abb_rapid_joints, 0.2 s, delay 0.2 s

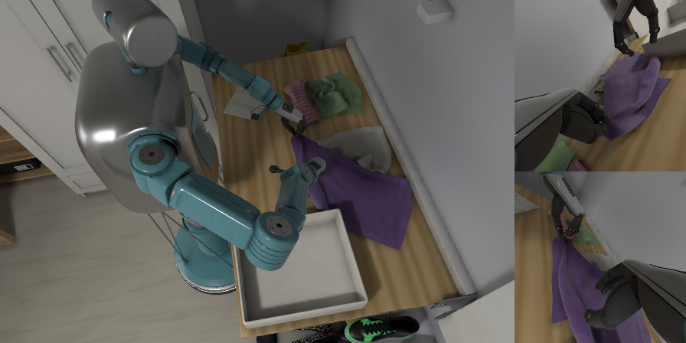R joints 83 47 -116 110 29 -30 65, 445 -130 911, 2 10 -99, 80 60 8, 42, tips 15 18 124, 21 75 125, 4 76 125. L joints 29 36 -56 111 17 -55 37, 440 90 886, 10 -10 -99, -88 46 -13, 0, tips 16 -46 122, 24 -51 124, 5 -54 125. Torso joints 393. Base. Camera 256 -713 1915, 1 55 -84, 98 -18 -11
T_ROB_R: MoveAbsJ [82.6,46.8,-115.7,110.4,28.8,-30.0,64.5], vmax, fine, tool0;
T_ROB_R: g_MoveTo 42.0;
T_ROB_R: Set_thumb [15.2,18.3,123.7];
T_ROB_R: Set_index [21.2,75.0,125.4];
T_ROB_R: Set_middle [4.1,75.7,125.4];
T_ROB_L: MoveAbsJ [29.2,35.6,-56.4,110.9,17.5,-55.1,37.2], vmax, fine, tool0;
T_ROB_L: g_MoveTo 0.0;
T_ROB_L: Set_thumb [16.2,-45.7,121.9];
T_ROB_L: Set_index [24.4,-50.6,124.1];
T_ROB_L: Set_middle [4.5,-53.8,124.7];
Set_torso [392.5];
Set_base [0.0,0.0,0.0];

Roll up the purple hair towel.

T_ROB_R: MoveAbsJ [84.9,40.5,-124.7,104.7,32.1,-18.1,55.1], vmax, fine, tool0;
T_ROB_R: g_MoveTo 42.2;
T_ROB_R: Set_thumb [15.2,18.3,124.8];
T_ROB_R: Set_index [21.2,75.9,125.4];
T_ROB_R: Set_middle [4.1,75.1,125.2];
T_ROB_L: MoveAbsJ [29.2,35.6,-56.4,110.8,17.4,-55.0,37.2], vmax, fine, tool0;
T_ROB_L: Set_thumb [17.8,-63.2,113.6];
T_ROB_L: Set_index [20.2,-38.4,118.2];
T_ROB_L: Set_middle [4.9,-46.2,121.1];
